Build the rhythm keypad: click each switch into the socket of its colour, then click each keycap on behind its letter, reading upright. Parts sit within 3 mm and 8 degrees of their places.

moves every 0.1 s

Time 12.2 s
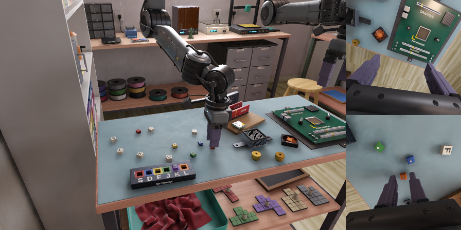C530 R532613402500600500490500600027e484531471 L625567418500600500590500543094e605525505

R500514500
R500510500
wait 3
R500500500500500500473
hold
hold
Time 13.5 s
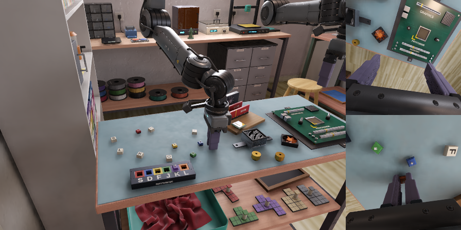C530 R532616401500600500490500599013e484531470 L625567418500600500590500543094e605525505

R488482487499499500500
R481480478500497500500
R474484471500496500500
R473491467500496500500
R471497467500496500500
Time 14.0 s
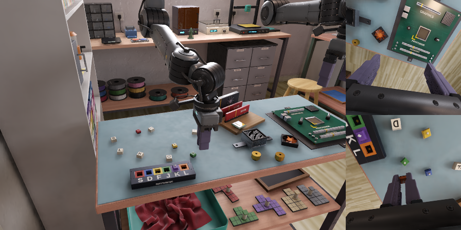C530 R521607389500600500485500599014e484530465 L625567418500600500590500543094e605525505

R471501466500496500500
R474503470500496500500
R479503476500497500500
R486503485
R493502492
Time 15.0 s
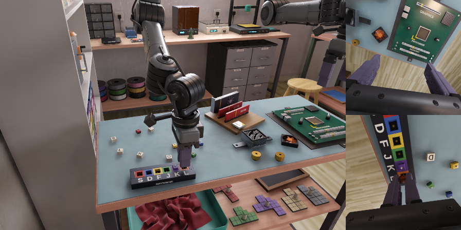C530 R508609373500600500479500598013e481525451 L625567418500600500590500543094e605525505

R500500500
R500503500
R500506500
R500508501
R500509500
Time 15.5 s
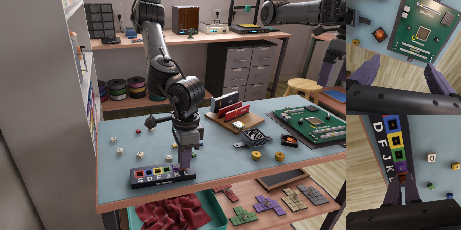C530 R508610373500600500478500598013e480525450 L625567418500600500590500543094e605525505

R500509500
R500510500
hold
R500504501
R500502501
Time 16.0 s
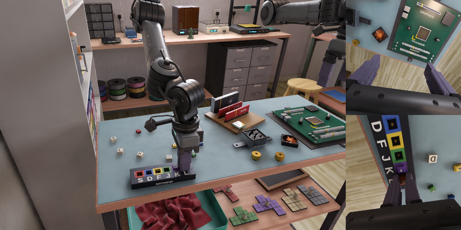C530 R508612373500600501478499598013e481524450 L625567418500600500590500543094e605525505

hold
hold
R500501500500500500514
hold
hold
hold
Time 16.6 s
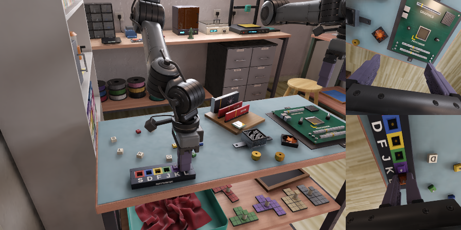C530 R508612373500600500478500598024e480524450 L625567418500600500590500543094e605525505

R500502501
hold
R501499501
R502492504500497500500
R505485510500493500500
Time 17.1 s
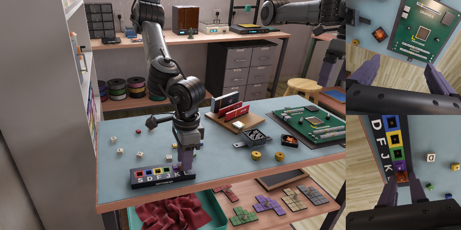C530 R508610375500600500475500597027e480525451 L625567418500600500590500543094e605525505

R509485521500484500500
R513491531500476500500
R513503532500475500500e494506521
R512514527500478500500e492503513
R509515519500483500500
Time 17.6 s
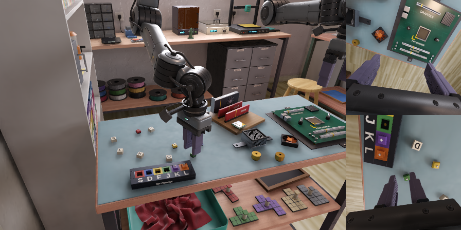C530 R515610388500600500441500581027e477528461 L625567418500600500590500543094e605525505

R504511511500489500500
R502506505501495500500
hold
hold
R500500500500500500500
R500501500
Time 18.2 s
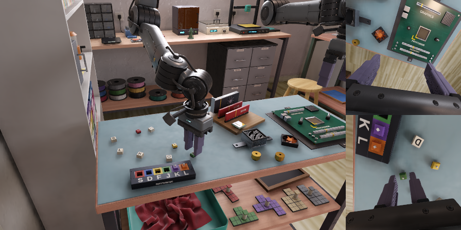C530 R516613392500600500433500574027e476528461 L625567418500600500590500543094e605525505

R500507500
R499513499
R499510499
R500503500
hold
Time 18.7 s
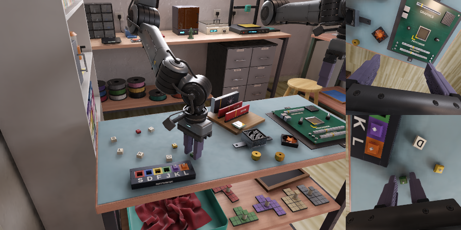C530 R516616391500600500433500574027e475527459 L625567418500600500590500543094e605525505

hold
R500500500500500500473
hold
hold
hold
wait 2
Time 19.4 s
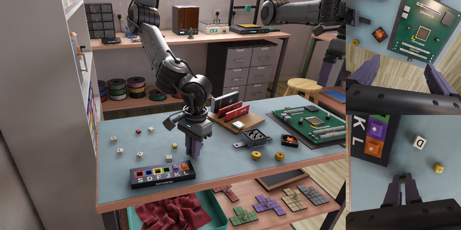C530 R516616391500600500433500574013e475527459 L625567418500600500590500543094e605525505

R500498500
R497490497500502500500
R492480492500506500500
R483475483500513500500
R474475474500520500500
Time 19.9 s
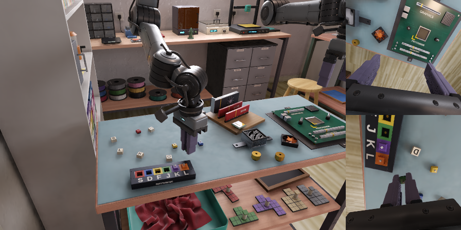C530 R512609387500600500441500581013e476528460 L625567418500600500590500543094e605525505

R468483467500522500500
R467495466500522500500
R472505472500519500500
R481511480499514500500
R489510489499508501500
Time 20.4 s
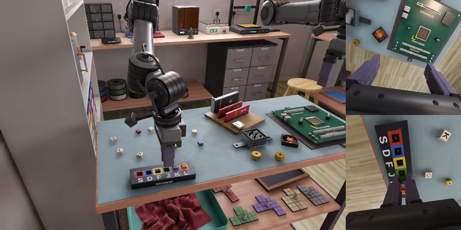C530 R496608371500600500476500597013e476524451 L625567418500600500590500543094e605525505

R496506496500504501500
R499502499
hold
R500500500
hold
R500501500
R500504500
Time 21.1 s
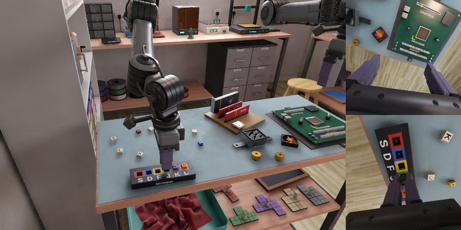C530 R495609371500600500478500598013e476524450 L625567418500600500590500543094e605525505

R500507500
R500508500
R500509500
R500509500
R500509500
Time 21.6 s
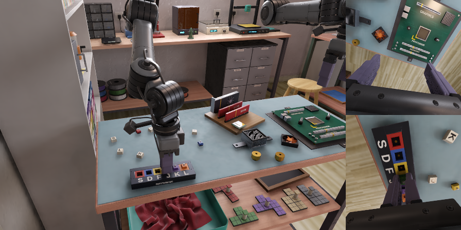C530 R495612371500600500478500598013e476523448 L625567418500600500590500543094e605525505

R500506500
R500502500
R500501500
hold
R500501500
hold
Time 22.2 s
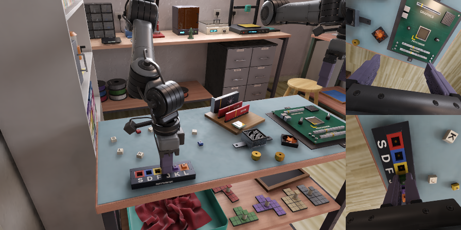C530 R495612371500600500478500598013e475523448 L625567418500600500590500543094e605525505

R500501500499500500514
hold
hold
hold
hold
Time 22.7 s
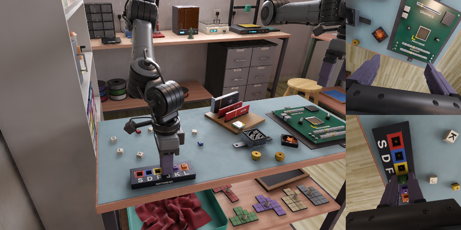C530 R495612371500600500478500598027e475523448 L625567418500600500590500543094e605525505

hold
R500499501
R501492504500499500500
R502484511
R505485525500497500500e503513531
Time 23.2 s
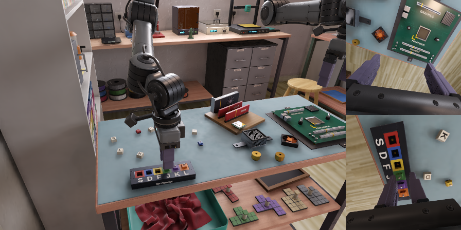C530 R496608374500600499477501597027e475525452 L625567417500600500590500543094e605525505

R507491538500495500500
R508499545501494500500
R508505544501494500500
R508510540500495500500
R507513535500495500500
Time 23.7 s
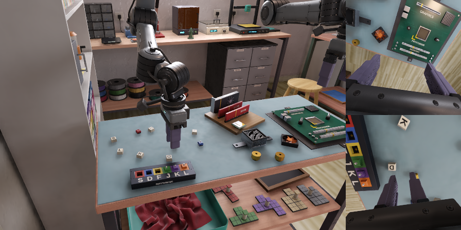C530 R500609397500600500467500594027e473530473 L625567418500600500590500543094e605525505

R504512525500496500500
R502509515500498499500
R501504507
hold
hold
hold
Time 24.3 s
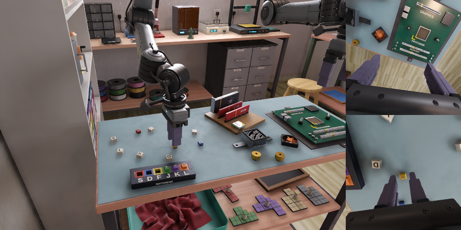C530 R501612403500600500464501593027e470530479 L625567418500600500590500543094e605525505

hold
R501509499
R501515499500499500500
R499510499
R499503500
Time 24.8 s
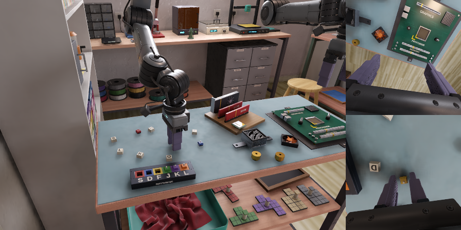C530 R501617403500600500463500593027e468530476 L625567418500600500590500543094e605525505

hold
hold
R500500500500500500473
hold
hold
hold
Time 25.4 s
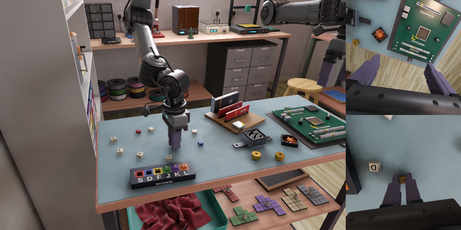C530 R501617403500600500463501593015e468530476 L625567418500600500590500543094e605525505

hold
hold
R500499500
R499492495500501501500
R496485489
R492480478500503500500
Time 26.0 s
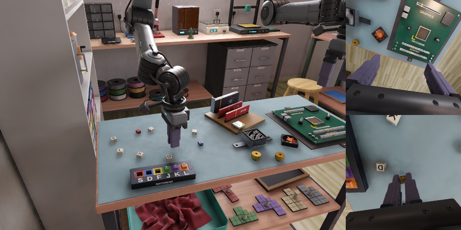C530 R500612399500600500465500594013e470530476 L625567418500600500590500543094e605525505

R489480468501505500500
R487484463501505500500
R487490461500505500500
R485496461500505500500
R485501461499505500500
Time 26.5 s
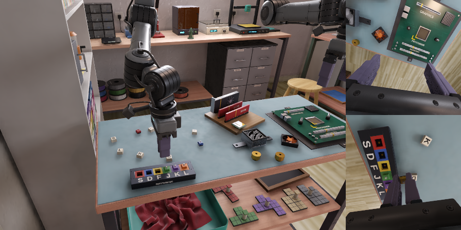C530 R494606381500600501473499596013e474527460 L625567418500600500590500543094e605525505

R488504468499504500500
R491506478500503500500
R495506487
R498504494
hold
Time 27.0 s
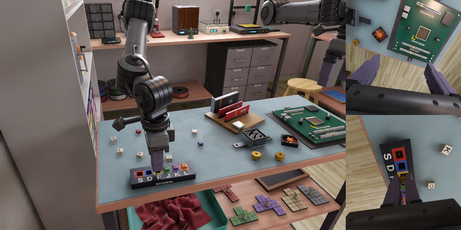C530 R489609369500600500478500597013e473523448 L625567418500600500590500543094e605525505

hold
hold
R501504500500501500500
R501508500
R500509500
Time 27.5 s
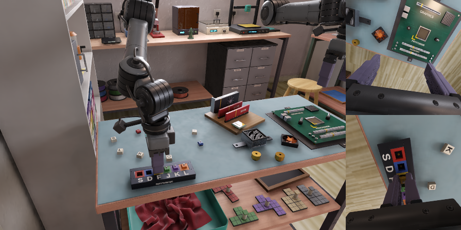C530 R489611369500600500479500598013e473522448 L625567418500600500590500543094e605525505

R499508500
R500509500
R500510500
R500506500
R500503500499501500500
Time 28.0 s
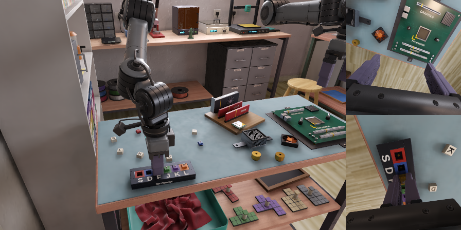C530 R489612369500600501479499598013e473522446 L625567418500600500590500543094e605525505

R500502500
hold
hold
R500502500499500500514
hold
hold
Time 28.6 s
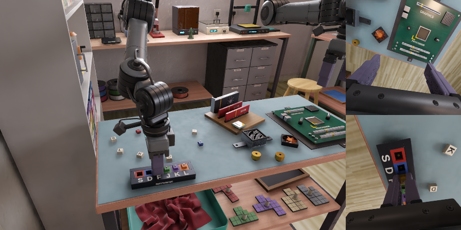C530 R489612369500600500479500598013e473522447 L625567418500600500590500543094e605525505

hold
hold
hold
R503496504
R507488508
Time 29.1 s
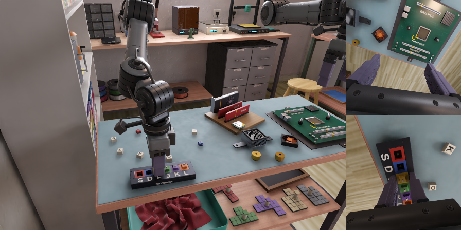C530 R490612370500600500479500598027e473523448 L625567418500600500590500543094e605525505

R516483517500499500500
R526485528501498500500e512515532
R533491536501497500500e514515536
R535497539500497500500
R535502539500497500500
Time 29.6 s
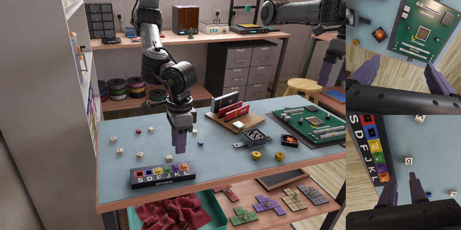C530 R506606387500600500475500597027e478529465 L625567418500600500590500543094e605525505

R534506539500497500500
R533510536500497500500
R529513532501498500500
R523513525501498500500
R516511517
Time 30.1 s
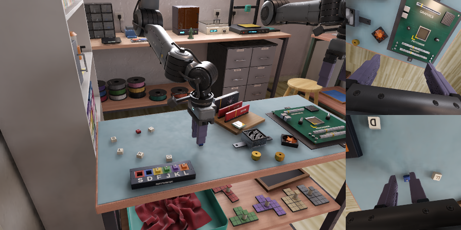C530 R521611404500600500470500596027e477531475 L625567418500600500590500543094e605525505

R508507509500499500500
R503503504
hold
hold
hold
R500507499
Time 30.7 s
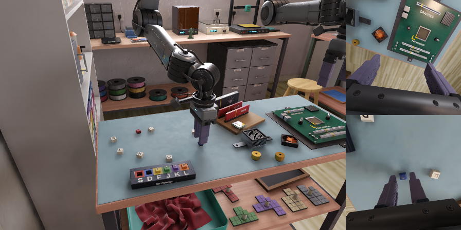C530 R523613406500600500470500595027e477531475 L625567418500600500590500543094e605525505

R500513499
R500509499
R500503499
hold
hold
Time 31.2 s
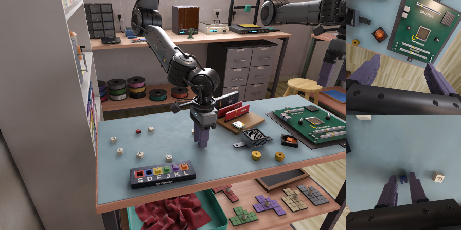C530 R523616406500600500470500595027e476531473 L625567418500600500590500543094e605525505

R500500500500501500473
hold
hold
hold
hold
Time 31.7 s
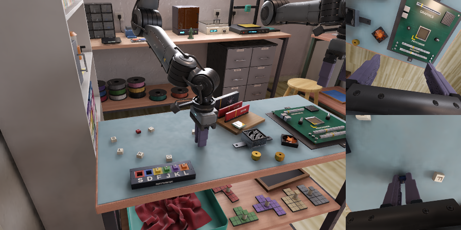C530 R523616406500600500470500596014e476531473 L625567418500600500590500543094e605525505

hold
R499498500
R496490496
R491481491
R480478481500501500500
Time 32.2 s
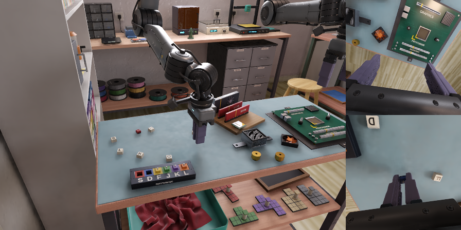C530 R521612404500600500470500596013e477531474 L625567418500600500590500543094e605525505

R470479471500502500500
R465483465500502500500
R464488464500502500500
R462493465500503500500
R461497464
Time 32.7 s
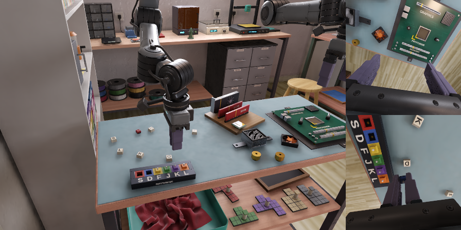C530 R500604384500600500475500597013e478530465 L625567418500600500590500543094e605525505

R462501464500502500500
R464505465500503500500e488487469
R470509472e489488474
R479511480499501501500
R488509489499501501500
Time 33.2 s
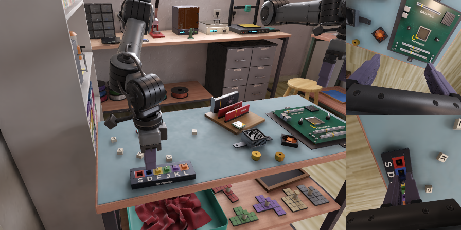C530 R484608369500600500478500598013e472523449 L625567418500600500590500543094e605525505

R495505495
R499502499
hold
hold
R500504500
R500508500
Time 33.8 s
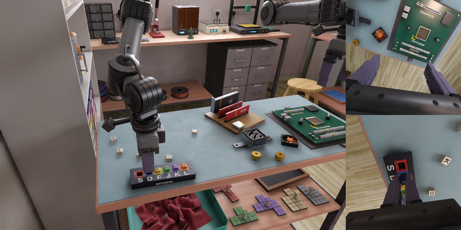C530 R483609368500600500478500598013e471522447 L625567418500600500590500543094e605525505

R499509500
R500509500
R500509500
R500509500
R500506500
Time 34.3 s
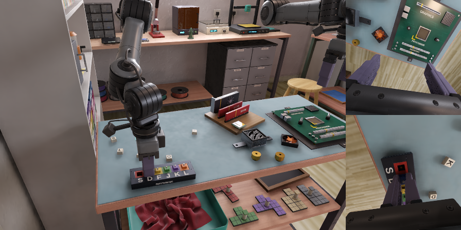C530 R483612368500600501478499598013e471521446 L625567418500600500590500543094e605525505

R500502500
R500501500
hold
hold
R500501500500500500514
hold
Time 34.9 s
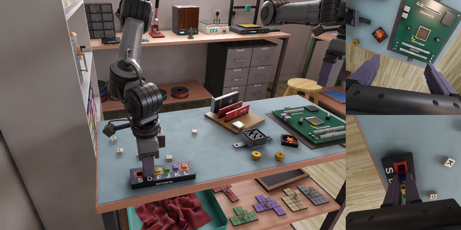C530 R483612368500600500478500598013e471521446 L625567418500600500590500543094e605525505

hold
hold
hold
hold
R500495503
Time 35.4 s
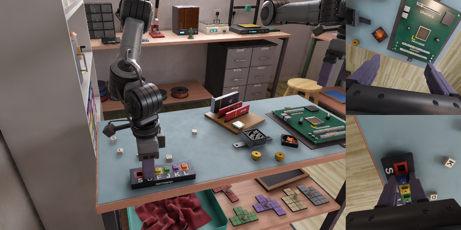C530 R483612368500600500478500598027e471521446 L625567418500600500590500543094e605525505

R499487508500499500500
R495483520500496500500
R491485535500492500500
R488490545500490500500
R486496549500490500500
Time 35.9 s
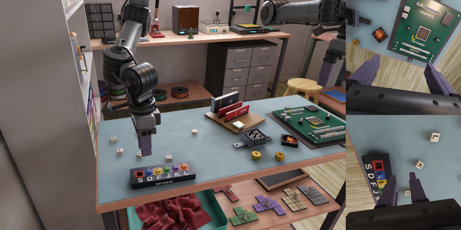C530 R479605385500600499467501594027e469527462 L625567418500600500590500543094e605525505

R487500549501490500500e496508545
R487504549501490500500e495505544
R488506549500490500500
R487508548500490500500
R488510545501490500500
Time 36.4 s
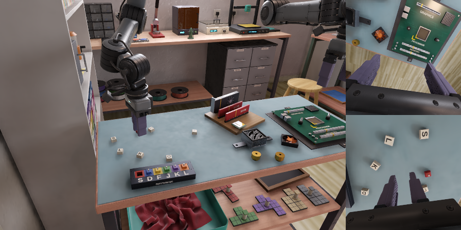C530 R473607409500600499451500587027e462529487 L625567418500600500590500543094e605525505

R490511540501491500500
R492511532500493499500
R495511521500495499500
R497508511500497500500
hold
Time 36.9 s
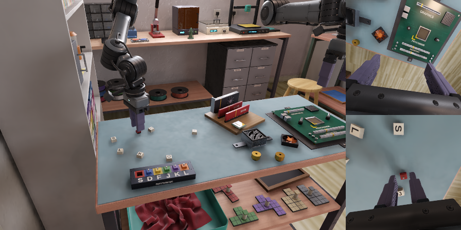C530 R469612424500600500441500580027e452524499 L625567418500600500590500543094e605525505

hold
hold
R500500500
R500501500
R499508500e501500499
R499513500
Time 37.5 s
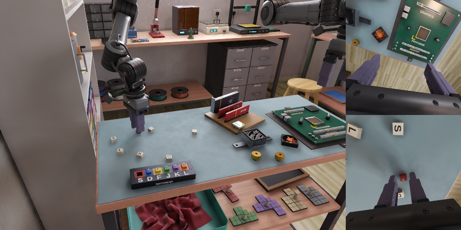C530 R469615424500600500441500580027e452524499 L625567418500600500590500543094e605525505

R500509500
hold
hold
R500500500
R500500500500500500473
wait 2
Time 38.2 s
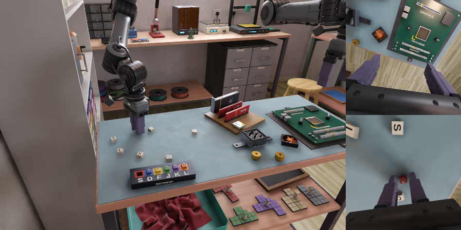C530 R469616424500600500441500580022e452524498 L625567418500600500590500543094e605525505

hold
hold
hold
R500499499
R501490494500502500500
R503481486500503500500
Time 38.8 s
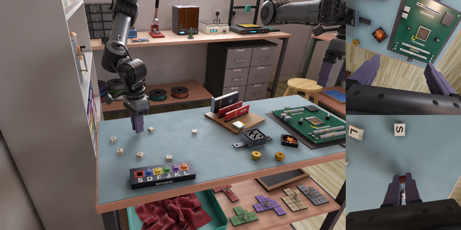C530 R469613422500600500442500582013e453524498 L625567418500600500590500543094e605525505

R505480470500506500500
R506483456501510500500
R508487448501511500500e527511454
R509492447500511500500e520505453
R508497448500511501500e511499453
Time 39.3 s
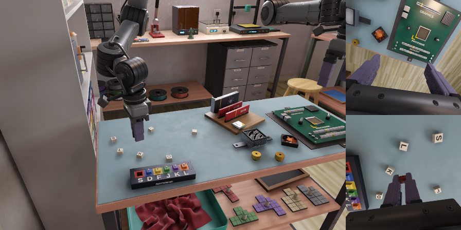C530 R473606397500600500458500591013e465529478 L625567418500600500590500543094e605525505

R507499446500511501500e507494452
R507500446499511500500
R508502449499510500500
R506504458499508500500
R504504468499507500500
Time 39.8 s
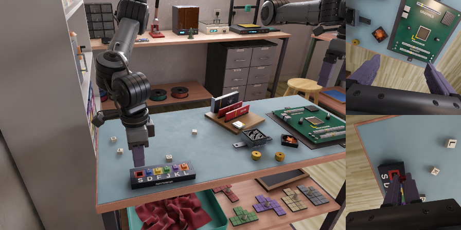C530 R477607372500600500474500597013e468523452 L625567417500600500590500543094e605525505

R502504482
R501504492500502500500
R500502498
R500500499
hold
hold
